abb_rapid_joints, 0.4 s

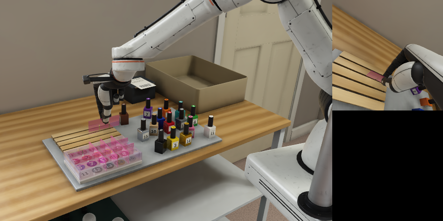R joints -55 32 97 -71 42 85, 542 502 73, 9 2 -100, 99 9 10, 0, tips 21 58 176, 23 76 178, 9 62 101, -14 57 91, -30 55 82. Torso joints 407. Camera -487 717 593, 83 -35 -43, -37 -93 4
MoveAbsJ [-54.7,32.1,96.5,-70.6,41.9,84.5], vmax, fine, tool0;
g_MoveTo 0.0;
Set_thumb [21.4,57.6,176.1];
Set_index [23.3,76.3,178.1];
Set_middle [9.3,62.0,101.1];
Set_ring [-13.9,56.7,90.6];
Set_little [-29.8,55.4,81.5];
Set_torso [406.9];

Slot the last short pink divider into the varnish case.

MoveAbsJ [-54.5,31.2,96.0,-68.2,42.5,81.5], vmax, fine, tool0;
Set_thumb [23.4,74.0,170.2];
Set_index [26.3,59.3,171.1];
Set_middle [9.3,62.0,94.7];
Set_ring [-13.8,57.7,84.3];
Set_little [-29.7,57.3,76.4];
